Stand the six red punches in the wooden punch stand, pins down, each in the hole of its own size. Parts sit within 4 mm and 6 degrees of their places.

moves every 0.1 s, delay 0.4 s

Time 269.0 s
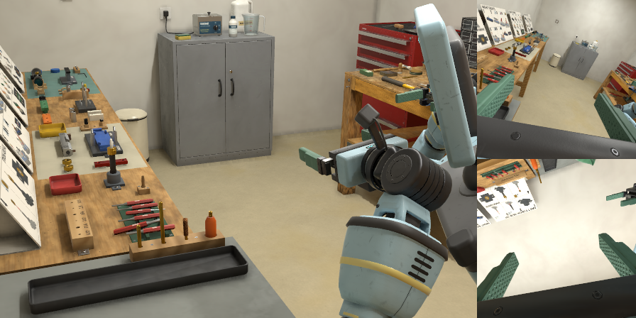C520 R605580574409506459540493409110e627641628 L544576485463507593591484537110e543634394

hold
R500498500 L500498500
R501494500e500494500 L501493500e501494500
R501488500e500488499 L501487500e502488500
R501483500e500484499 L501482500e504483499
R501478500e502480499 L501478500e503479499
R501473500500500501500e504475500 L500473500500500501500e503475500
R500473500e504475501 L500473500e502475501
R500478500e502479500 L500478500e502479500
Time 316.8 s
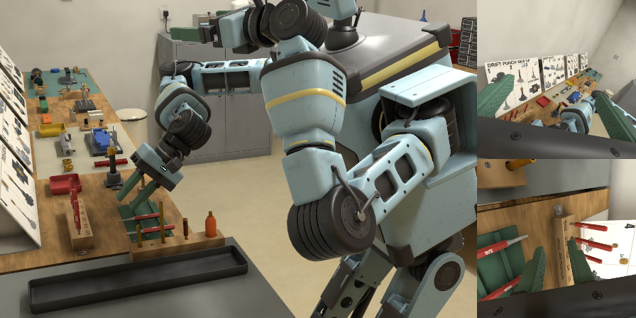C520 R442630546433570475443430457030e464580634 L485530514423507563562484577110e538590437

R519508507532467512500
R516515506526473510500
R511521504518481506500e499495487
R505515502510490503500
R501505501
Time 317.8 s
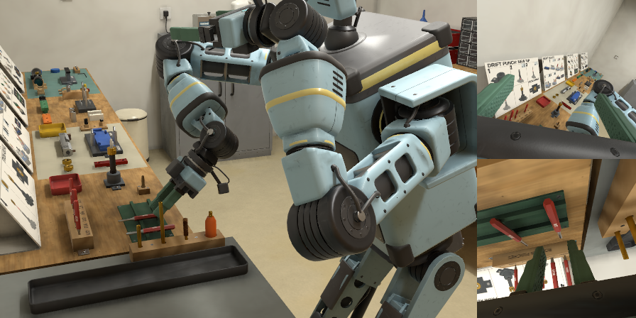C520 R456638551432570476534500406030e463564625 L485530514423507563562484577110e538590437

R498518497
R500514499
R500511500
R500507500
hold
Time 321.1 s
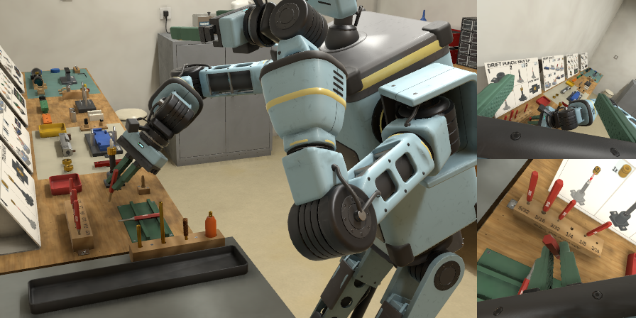C520 R430626562434571476432457559011e471588652 L485530514423507563562484577110e538589437

R469503492
R479507492
R489511495
R496509498
hold
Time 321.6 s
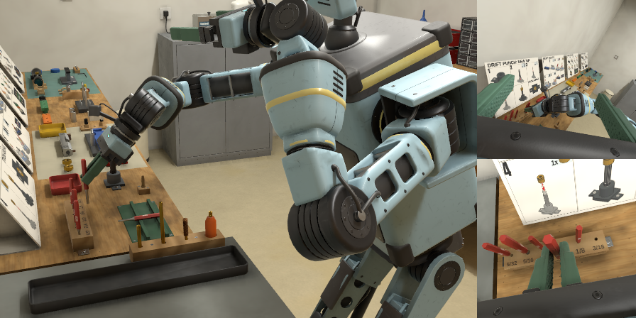C520 R412624564435572476466500594011e471592650 L485530514423507563562484577110e538590437

hold
hold
hold
R500500500499500500500
R502501500
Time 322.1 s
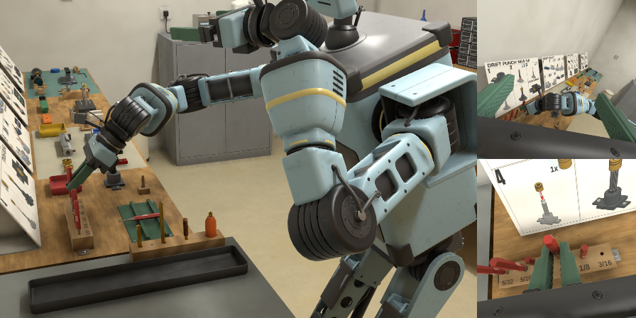C520 R406628562434572477466500594011e470594646 L485530514423507563562484577110e538589437

R503503501
R502504501
R499505500
R498505500
R498506500
R499506500
R500507500
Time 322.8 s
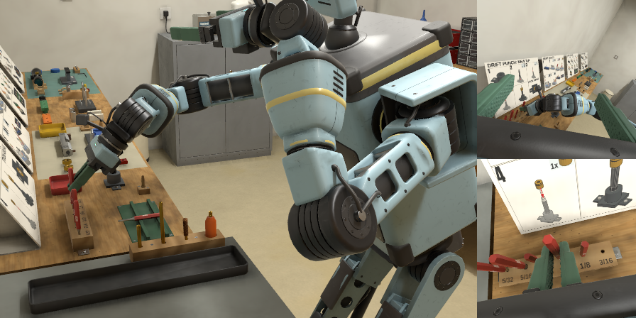C520 R407629562434571476466500594011e470594647 L485530514423507563562484577110e538590437

R500506500500500500500
R500505500
R500505500
R500505500
R500506500
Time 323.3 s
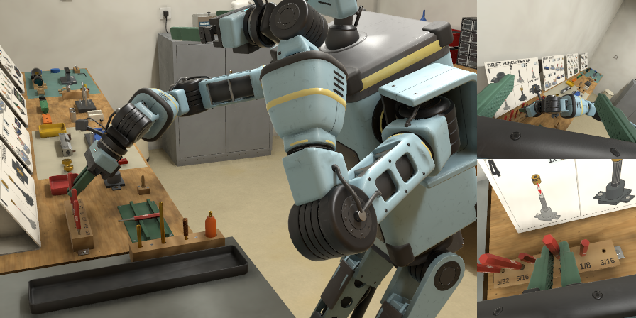C520 R406632562434572476466500594011e470596647 L485530514423507563562484577110e538590437

R500506500
R500505500
hold
hold
hold
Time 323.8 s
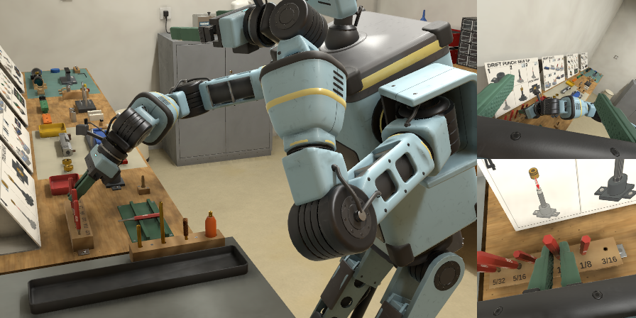C520 R406635562434572476466500594011e471597647 L485530514423507563562484577110e538589437

R500500500500500500500
hold
hold
hold
R500500500500500500511
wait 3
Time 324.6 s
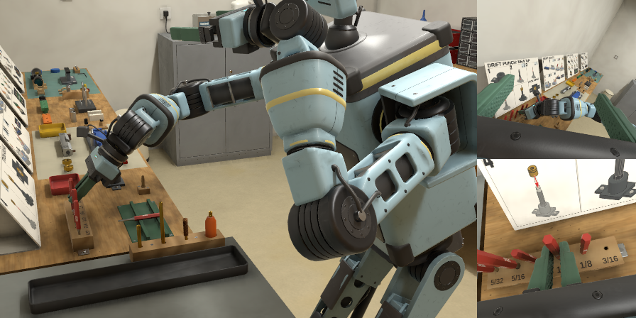C520 R406636562434571476466500594011e471598647 L485530514423507563562484577110e538590437

hold
hold
hold
R513494504501499500500
R526487508504496501500
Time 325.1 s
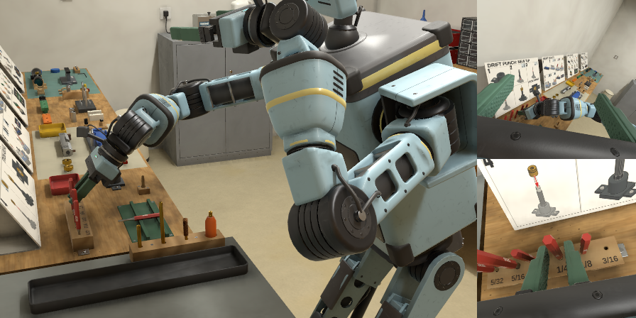C520 R406636562434571476466500594022e471598647 L485530514423507563562484577110e538589437

R529486509515484505500
R526490507526471510500
R523494505531466512500e500480511
R521497504532465512508
R519498503532465512500
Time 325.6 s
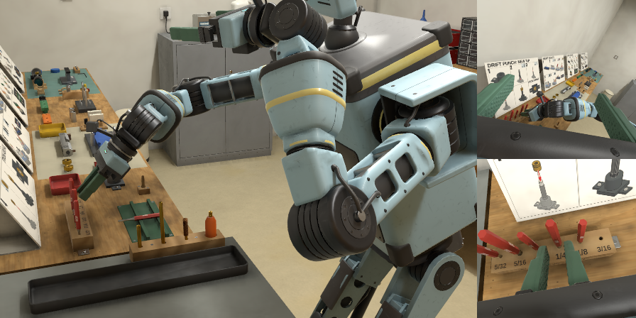C520 R413632564434571476461495592022e472597650 L485530514423507563562484577110e538590437

R518500503532465512500
R517500501532465512500
R516500501533465512500e497483500
R516500501533465512500e497482500
R516501502532465512500e499485500
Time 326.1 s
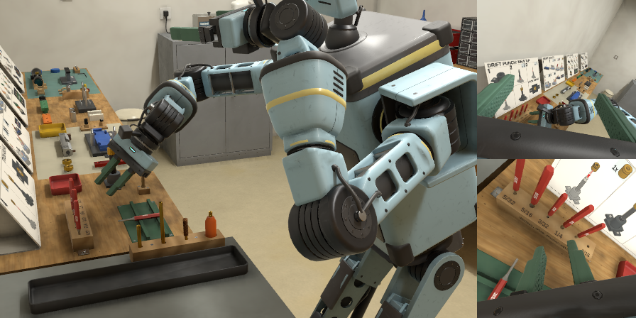C520 R425630566433571476426442534030e472588655 L485530514423507563562484577110e538590437

R517501502532466512500e499486500
R517501502532466512500e498485498
R518502501532465512500e498484496
R518502501532465512500
R519503501532465512500
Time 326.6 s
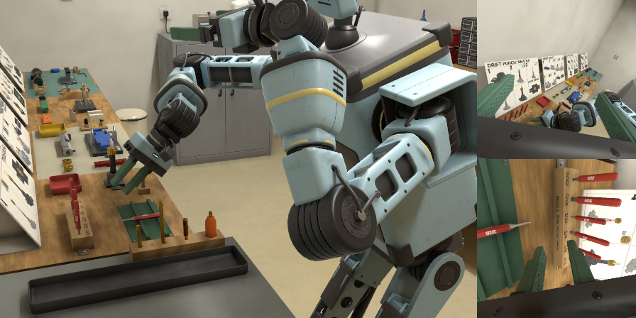C520 R434630567433570476447432448030e471580656 L485530514423507563562484577110e538589437

R520509501532466512500
R517516500526473510500
R511521500518481507500
R505515500509490503500
R502505500503496501500
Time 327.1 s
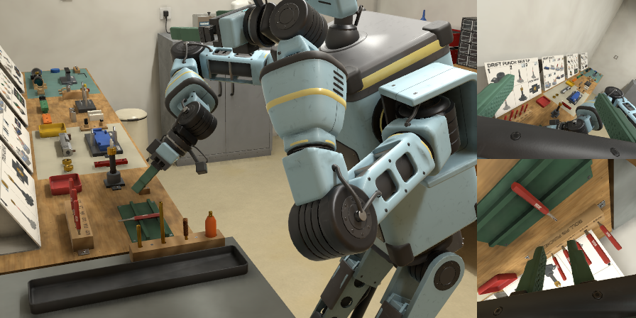C520 R444632568433570475510476404030e470572654 L485530514423507563562484577110e538589437

hold
R500500500
R499502499500501500495
R496510497
R494518495499500499500e497507492
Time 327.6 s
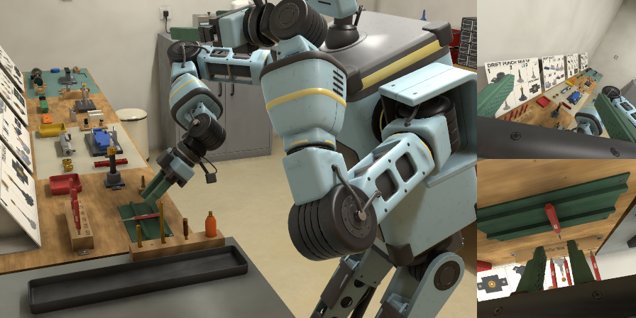C520 R448638568433570475535500406030e469571651 L485530514423507563562484577110e538589437

R495520496
R498518497
R500515499
R500511500
R500506500
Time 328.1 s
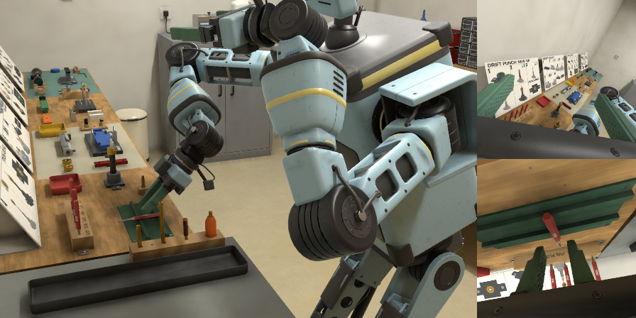C520 R447644566433570475535499406026e468573649 L485530514423507563562484577110e538590437

hold
hold
R500500500500500500475
hold
hold
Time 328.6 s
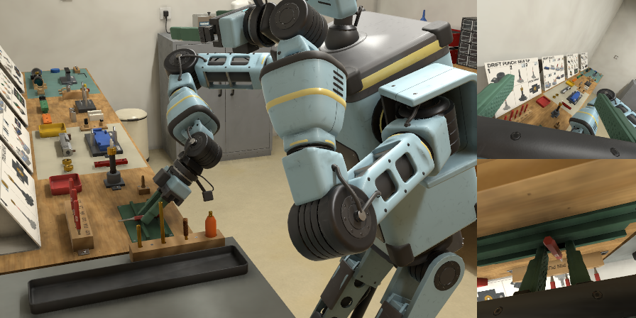C520 R446650566433570475535499406025e467577647 L485530514423507563562484577110e538589437

hold
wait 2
R499487500496504499500
R498474501491510497500
R494467503481520492500
R490469505472530489500
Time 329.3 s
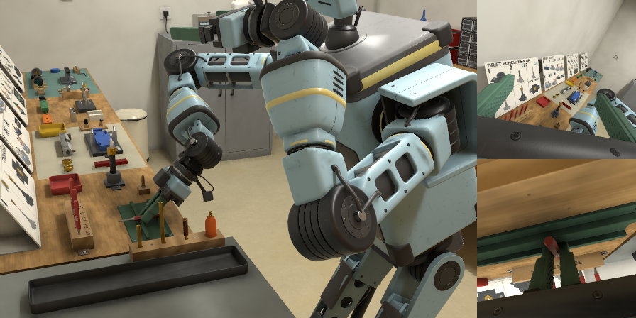C520 R446650566433570475535499406010e467577647 L485530514423507563562484577110e538590437

R485475508468535487500e509502520
R482482510468535487500e509504518
R480487510468535487500e509507517
R480491511467535488500e509510515
R479492511467536488500e509510515
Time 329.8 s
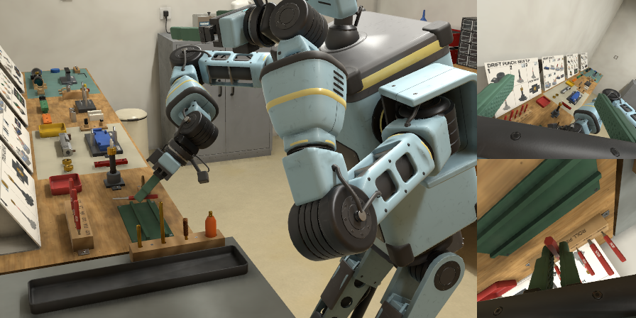C520 R443636568433570475499465406010e470576653 L485530514423507563562484577110e538589437

R480493511467536487500e508509511
R480493510467535487500e507507510
R480494510468535488500e506507509
R479493511468536488500e505507507
R479492511467536487500e505506506
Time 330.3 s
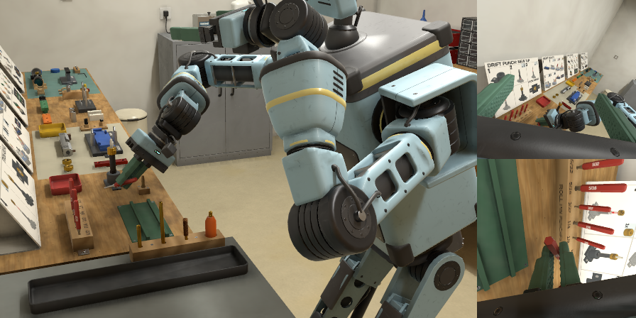C520 R433630573434571475439430464010e475580662 L485530514423507563562484577110e538590437

R477494510467535487500e504507504
R474493509467535488500e502506501
R470495506468536488500e499507497
R466497502470534488500e495509490
R466501495480522492500e491507484
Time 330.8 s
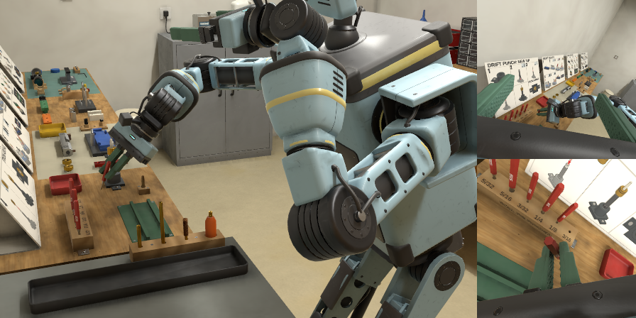C520 R421626579434571475429452551010e478583667 L485530514423507563562484577110e538590437

R469505491490510497500
R478508492
R488511495
R496508498
R499503500500500500500
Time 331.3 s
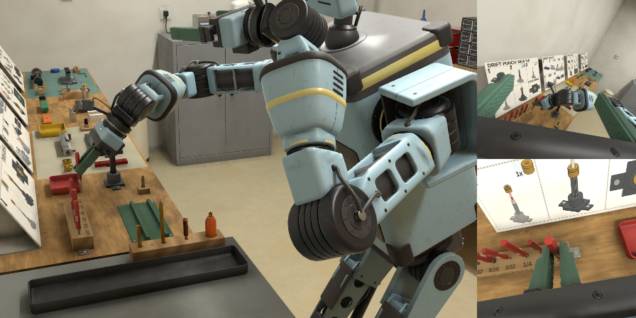C520 R404625580434571475464499593010e476587663 L485530514423507563562484577110e538589437

hold
R500500500
hold
R502500501
R504502502
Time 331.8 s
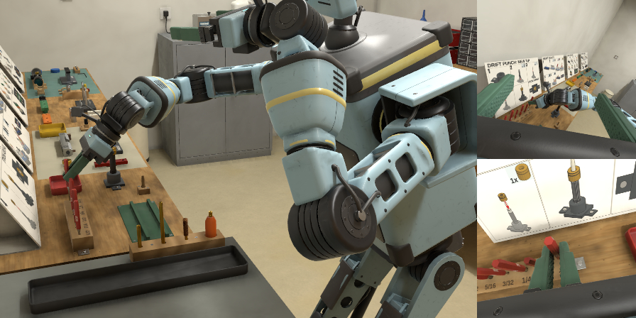C520 R399628579434571475466501594010e474589659 L485530514423507563562484577110e538589437

R503503502
R500504501
R498505500
R498506499
R499505499
R500505500
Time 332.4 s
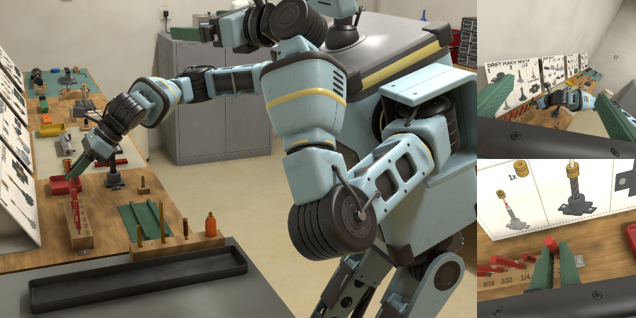C520 R400629579434571475466501594010e475590660 L485530514423507563562484577110e538590437

R500505500
R500506500
R500506500
R500506500
R500506500
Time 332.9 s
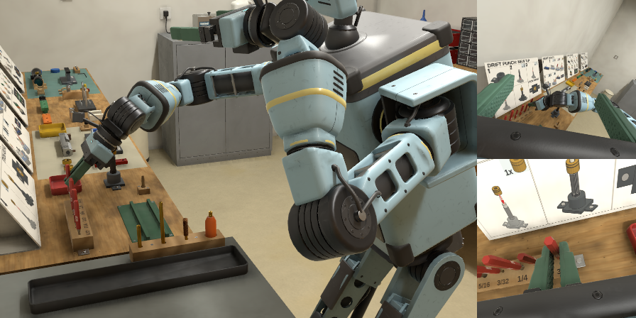C520 R400632579434571475466501594010e475591659 L485530514423507563562484577110e538589437

R500506500
R500505500
hold
R500502500
hold
